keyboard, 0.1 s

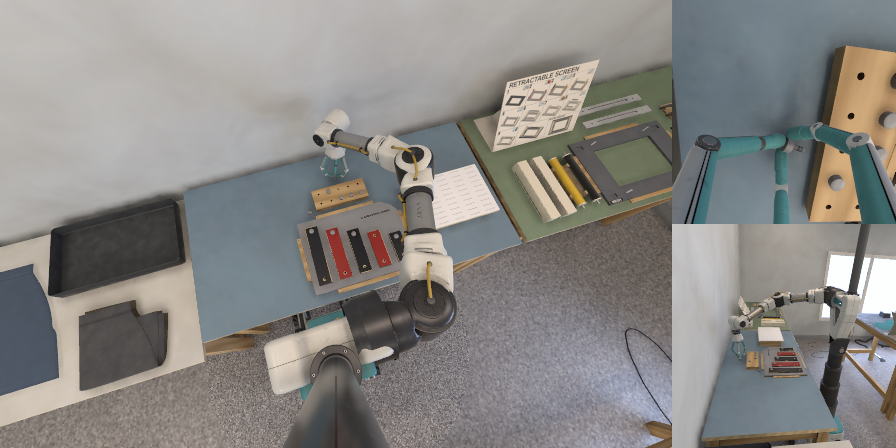R -8 1113 658, -2 99 -12, -12 -12 -99, 8, tips 0 -4 196, 12 3 198, -14 4 198. Base. Camera 1137, 0 93 36, 100 0 0

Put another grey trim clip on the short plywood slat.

> r1 w1 x8 index 0 1 -1
